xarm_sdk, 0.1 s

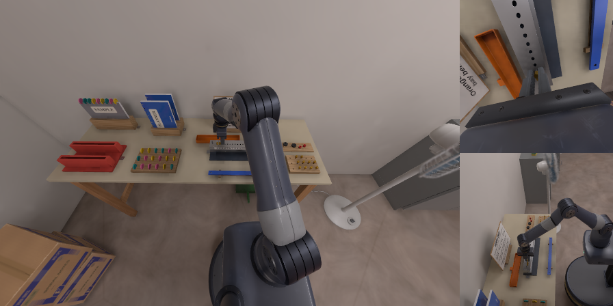R 589 192 97, -1 0 -100, -100 1 1, 10. Base. Head 0 52. Camera 17 154 723, 62 0 -79, 0 -100 0
arm.set_servo_cartesian([588.8, 192.0, 96.7, 179.7, 0.0, -90.8])
arm.set_gripper_position(79)
base.move(0.0, 0.0, 0.0)
head.move(-0.1, 52.0)

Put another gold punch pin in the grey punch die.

arm.set_servo_cartesian([588.6, 191.8, 91.8, 179.7, 0.1, -90.8])
arm.set_gripper_position(2)
head.move(-0.2, 52.0)
